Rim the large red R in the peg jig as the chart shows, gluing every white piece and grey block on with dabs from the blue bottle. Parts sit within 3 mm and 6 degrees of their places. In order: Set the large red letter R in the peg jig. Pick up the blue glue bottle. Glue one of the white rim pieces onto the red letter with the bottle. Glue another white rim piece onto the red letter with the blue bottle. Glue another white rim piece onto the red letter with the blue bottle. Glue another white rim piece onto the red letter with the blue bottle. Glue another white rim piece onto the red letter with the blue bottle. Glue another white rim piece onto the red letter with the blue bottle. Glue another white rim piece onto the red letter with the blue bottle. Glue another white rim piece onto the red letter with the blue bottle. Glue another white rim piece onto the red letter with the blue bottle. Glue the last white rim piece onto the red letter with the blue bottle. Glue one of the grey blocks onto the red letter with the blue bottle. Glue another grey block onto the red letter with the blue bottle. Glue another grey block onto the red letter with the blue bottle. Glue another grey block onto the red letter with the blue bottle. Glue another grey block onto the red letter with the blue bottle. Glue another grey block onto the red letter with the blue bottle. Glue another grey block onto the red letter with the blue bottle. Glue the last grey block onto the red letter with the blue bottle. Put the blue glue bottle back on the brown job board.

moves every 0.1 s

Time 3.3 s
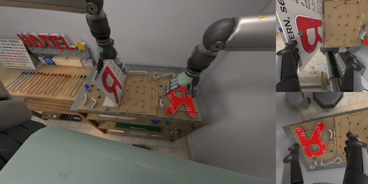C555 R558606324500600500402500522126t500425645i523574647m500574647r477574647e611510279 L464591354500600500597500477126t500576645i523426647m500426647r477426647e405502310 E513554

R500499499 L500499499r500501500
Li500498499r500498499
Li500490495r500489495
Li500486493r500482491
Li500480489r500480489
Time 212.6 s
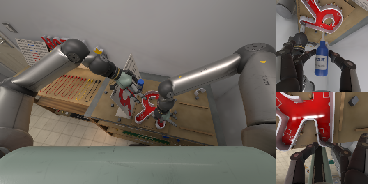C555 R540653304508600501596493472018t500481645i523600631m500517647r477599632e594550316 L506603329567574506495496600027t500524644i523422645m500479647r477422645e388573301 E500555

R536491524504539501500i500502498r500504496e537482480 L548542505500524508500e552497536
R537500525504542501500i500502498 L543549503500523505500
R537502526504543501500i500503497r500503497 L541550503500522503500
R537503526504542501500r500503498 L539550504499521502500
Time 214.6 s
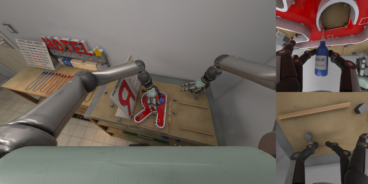C555 R620660363498600505407496537018t500481645i523600631m500517647r477603629e625557291 L540653332551578465557500582027t500524644i523422645m500479647r477422645e441580318 E500555

R534503525501541503500e479513521
R531502523500538503500
R526502518500533503500
R523502515500529502500e463514529
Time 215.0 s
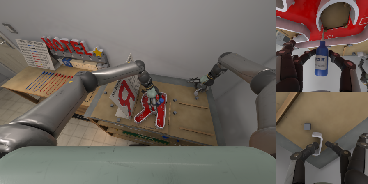C555 R633662373496600506440492580018t500481645i523600631m500517647r477603629e615563301 L540653332551578464557500582027t500524644i523422645m500479647r477422645e441580318 E500555

R519502512500523501500e457517529
R513498510501516500500e458520524
R504496503e475514513
Re491505504 L499499498
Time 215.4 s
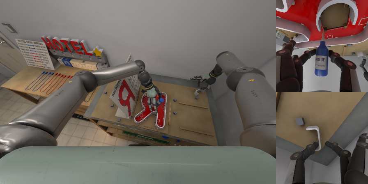C555 R639662377496600507457492590018t500481645i523600631m500517647r477603629e602568309 L540653332552578465557500582027t500524644i523422645m500479647r477422645e441580317 E500555

hold
hold
hold
hold
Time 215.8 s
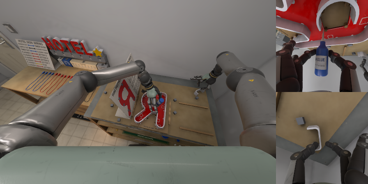C555 R639662377496600507457492590018t500481645i523600631m500517647r477603629e601568310 L540653332551578464557500582027t500524644i523422645m500479647r477422645e441580318 E500555

R497498497
hold
L497499499
hold
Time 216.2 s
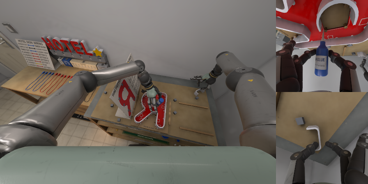C555 R639662377496600507457492590018t500481645i523600631m500517647r477603629e601569310 L539653332551578465557500582027t500524644i523422645m500479647r477422645e441580318 E500555

hold
hold
R499501496t500499500m500501500 L500504496
R500505495 L501510493
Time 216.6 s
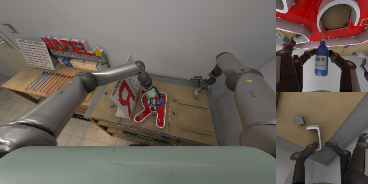C555 R639663377496600507456492590019t500481645i523600631m500517647r477603629e601569310 L540654332551578464557500582027t500524644i523422645m500479647r477422645e441581318 E500555

R500508494 L501511494
R499510493501501500500 L499506497
R498510495 L499497498
R498509495 L499487499
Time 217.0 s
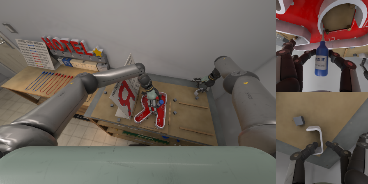C555 R640668376496600508457491590020t500480645i523600631m500518647r477603629e600572309 L540656331552578464557500582027t500524644i523422645m500479647r477422645e441582317 E500555

R497507497 L499478499
R497504497 L499474500
R497501496 L504473507499501499500
L510477514499501498500
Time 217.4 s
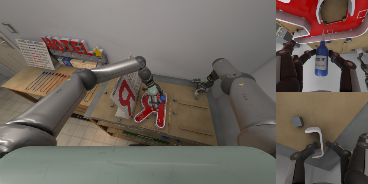C555 R640670376496600508457491590020t500480645i523600631m500518647r477603629e600574309 L542645333552577464557500582027t500524644i523422645m500479647r477422645e442577319 E500555

L514495518499500498500
R498498497 L514513519499500498500
L509523513
L502524504
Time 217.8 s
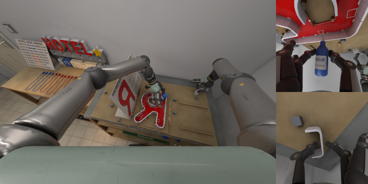C555 R639671376496600508457491590020t500480645i523600631m500518647r477603629e599574309 L547651340553576462558500582027t500524644i523422645m500479647r477422645e453575318 E500555

L497515498
hold
hold
hold
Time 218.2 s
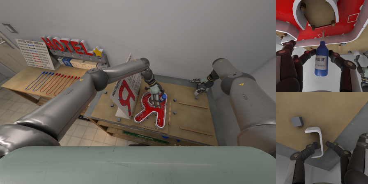C555 R640670376496600508457491590020t500480645i523600631m500518647r477603629e600574309 L547654340554576463557500582027t500524644i523422645m500479647r477422645e454577318 E500555

hold
hold
hold
hold
hold
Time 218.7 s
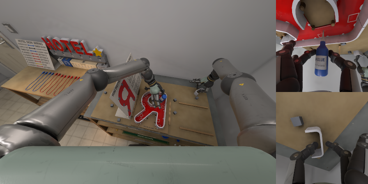C555 R640670376496600508457491590020t500480645i523600631m500518647r477603629e599574309 L547654340554576463557500582027t500524644i523422645m500479647r477422645e454577318 E500555

hold
hold
hold
L499499498
hold
L499499497
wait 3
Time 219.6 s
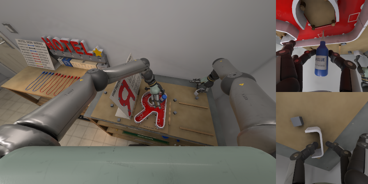C555 R640670376496600508457491590020t500480645i523600631m500518647r477603629e599574309 L547654340554576463557500582027t500524644i523422645m500479647r477422645e454577318 E500555

Rt500504500i500502498m500496500 L499502498
Rt500506500m500494500 L499506498
R498499497 L499507498
Rt500506500i500503497m500494500 L498505498
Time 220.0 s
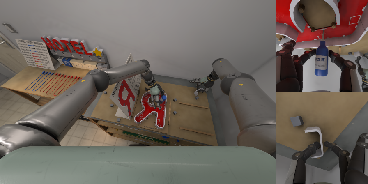C555 R640671376496600508457491590010t500485645i523599632m500513647r477603629e599574309 L547657340554576463557500582027t500524644i523422645m500479647r477422645e455578317 E500555

R497498496t500506500m500494500 L498496498
Rt500506500m500494500 L498487499
Rt500506500m500494500 L499478499
Rt500502499m500496498 L499474499
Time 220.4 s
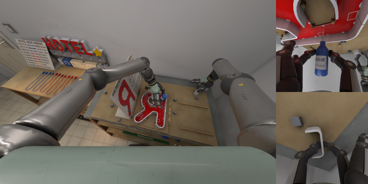C555 R640671376496600508457491590002t500490646i523599632m500509648r477603629e599575309 L547651340554576463557500582027t500524644i523422645m500479646r477422645e454576318 E500555

Rt500505497i500502499m500491495r500497503 L497473507
Rt500506496i500497502m500489494r500494505 L495478517501500501500
Ri500494505r500494505 L495496522
Rt500507497i500494505r500494505 L495514522500500501500
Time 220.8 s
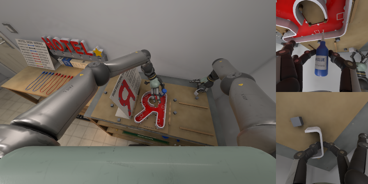C555 R640671376496600508457491590000t500490645i523596635m500508646r477597633e599575309 L546647348553576463557500582027t500524644i523422645m500479646r477422645e458570319 E500555

Ri500494505r500494505 L496522514501500501500e533498492
Ri500494504r500493505 L498521504e518504494
L497513498e510505495
Rr500495503 L497503497e507502497
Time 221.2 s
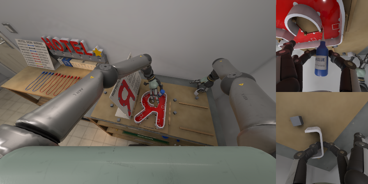C555 R639671376496600508457491590000t500490645i523589640m500508646r477590639e599574309 L545654351552577464557500582027t500524644i523422645m500479646r477422645e466570316 E500555

Ri500496502r500494504 Le505501498
Ri500495503r500493504
Ri500495503
Ri500495503r500497501 L498499497
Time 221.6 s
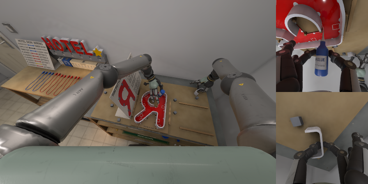C555 R640670376496600508457491590000t500490645i523584642m500508646r477583643e599574309 L545654351552577464557500582027t500524644i523422645m500479646r477422645e466570316 E500555

Rr500497501
hold
Rr500496502
L497499496
hold
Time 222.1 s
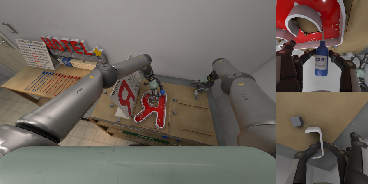C555 R640670376496600508457491590000t500490645i523582644m500508646r477579645e599574309 L545654351552577464557499582027t500524644i523422645m500479646r477422645e466570317 E500555

L497499496
hold
hold
hold
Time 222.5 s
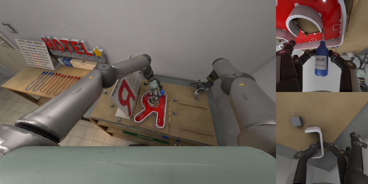C555 R640670376496600508457491590000t500490645i523582644m500508646r477578645e599574309 L545654350552577464557500582027t500524644i523422645m500479646r477422645e465571317 E500555

R499486498 L499502496
R501473499 L499505496
R499461498500498499500 L498506496
R494457494500495499500e522468494 L498505497
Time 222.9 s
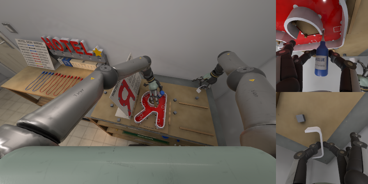C555 R640659377497600508455492589000t500490645i523582644m500508646r477578645e601568309 L545657350552577464557500582027t500524644i523422645m500479646r477422645e466572316 E500555

R485466490500486499500e536470483 L498498497
R477478487500476498500e535480479 L498491496
R471486487500469497500e524487483 L498487496
R466492489500464497500 L498479498
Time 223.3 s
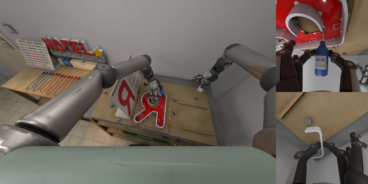C555 R630650373498600508425493566000t500490645i523582644m500508646r477578645e617557300 L544653350552577464557499582027t500524644i523422645m500479646r477422645e464571317 E500555

R461497487499459497500 L496471500
R460499486499458497500 L490460505
R463499486500458497500 L483454513
R464500486499457497500 L473457523
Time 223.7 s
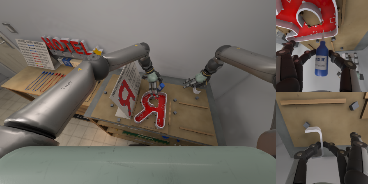C555 R615650367499600506400499508000t500490645i523582644m500508646r477578645e622554295 L540636355552577464557499582027t500524644i523422645m500479646r477422645e459562320 E500555

R464500487499457497500 L465463531e511469500
R464501487499458497500 L462467535499499500500
R464501486499457498500 L463468536500499500500
R465501487498458498500 L472475526
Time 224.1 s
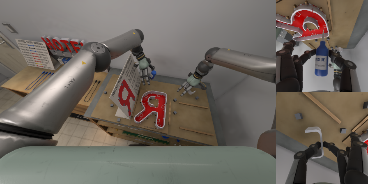C555 R599651362501600504415503447000t500490645i523582644m500508646r477578645e622552296 L525623371553577465557499583027t500524644i523422645m500479646r477422645e463551320 E500555

R465501487498458498500 L480484514e496493501
R463501486498457498500 L489492505
R463501486498457498500
R465501487498458498500
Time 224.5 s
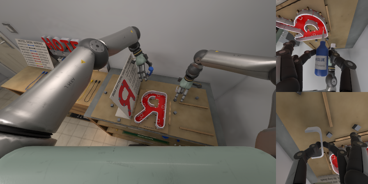C555 R584652357503600502465503407000t500490645i523582644m500508646r477578645e618550299 L522620374552577464557500582027t500524644i523422645m500479646r477422645e462548320 E500555

R466501487497458498500e484493515 L499500496
R465501487497457498500e481493516
R464501487497457499500e479494516
R464502486497458499500
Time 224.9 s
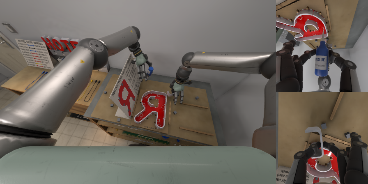C555 R569653352505600500529499404000t500490645i523582644m500508646r477578645e611547305 L522620374552577464557500582027t500524644i523422645m500479646r477422645e462548320 E500555

R464501487497458499500
R464502486497458499500
R465501487496458500500
R466501487496458500500
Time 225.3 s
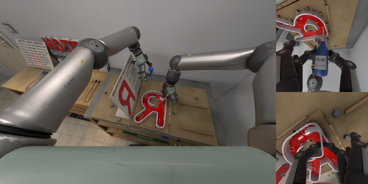C555 R554655347507600498580494441000t500490645i523582644m500508646r477578645e601545311 L522620374552577464557500582027t500524644i523422645m500479646r477422645e462548320 E500555

R468501487497462500500
R474501489497471500500e476495511
R483500493498481499500
R492499496499490500500
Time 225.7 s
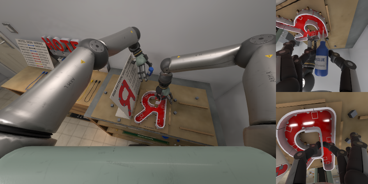C555 R545656343508600498597491476000t500490645i523582644m500508646r477578645e592543316 L522621374552577464557500582027t500524644i523422645m500479646r477422645e462548320 E500555

hold
R500499499
hold
hold
hold
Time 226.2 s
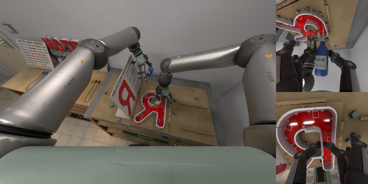C555 R545656343508600497597492477000t500490645i523582644m500508646r477578645e592543316 L522621374552577464557500582027t500524644i523422645m500479646r477422645e462548320 E500555

hold
hold
R498499499 L499498497
hold
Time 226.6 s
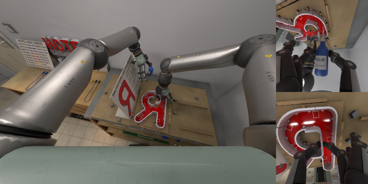C555 R545656343508600497597492477000t500490645i523582644m500508646r477578645e592543316 L522620374552577464557500582027t500524644i523422645m500479646r477422645e462548320 E500555

R498498498
hold
L499499497
hold
R500499497501500499500
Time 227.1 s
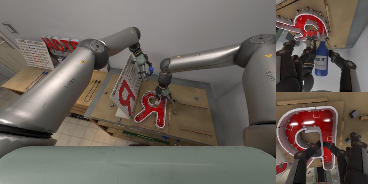C555 R545655343508600498597492477000t500490645i523582644m500508646r477578645e592543316 L522621374552577464557500582027t500524644i523422645m500479646r477422645e462548320 E500555

R500499494503501499500
R499504493
R499512496
R499516498
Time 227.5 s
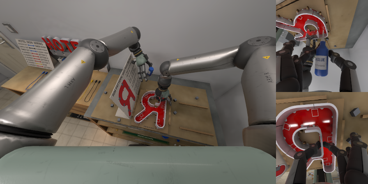C555 R545659341508600500597492476000t500490645i523582644m500508646r477578645e592545316 L522620374552577464557500582027t500524644i523422645m500479646r477422645e462548320 E500555

R497515499
R497514499
R498514498
R499512498
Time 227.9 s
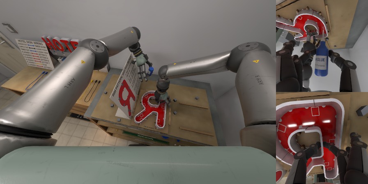C555 R544666341509600500597492476000t500490645i523582644m500508646r477578645e590549317 L522621374552577464557500582027t500524644i523422645m500479646r477422645e462548320 E500555

R499509499
R499505499
R499501499
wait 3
R499498499
